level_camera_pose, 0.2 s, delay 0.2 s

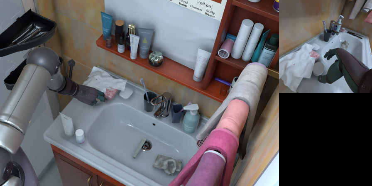R -152 1357 992, 11 91 41, 97 0 -25, 67, tips 15 6 124, 24 88 125, 6 88 126, -9 40 66, -21 39 59. Camera 1542, 3 80 60, 100 -4 0
R462839498511591541597500475067t500500500i500500500m500500500r500500500l500500500

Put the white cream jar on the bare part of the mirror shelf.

R463849502511590541597500475067t500499500l500500499
